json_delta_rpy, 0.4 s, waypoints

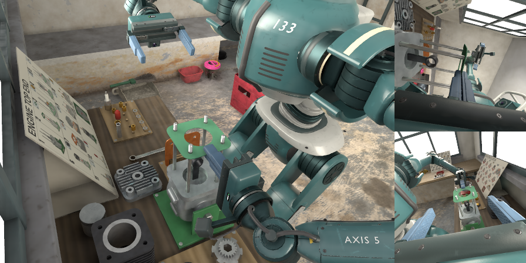R 315 -87 1069, 0 97 -26, 100 -1 -1, 110. L 325 157 970, 0 -100 0, -1 0 100, 1. Base. Camera 563 511 1366, -39 -67 -63, -89 45 6

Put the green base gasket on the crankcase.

{"right": {"rotation": {"roll": -0.3, "pitch": -0.6, "yaw": 0.3}}, "left": {"position": {"x": 0.0, "y": 0.0, "z": -38.3}, "rotation": {"roll": 0.1, "pitch": -0.1, "yaw": 0.0}}, "base": {"forward": -0.6, "left": 0.1, "turn_left": 0.0}}
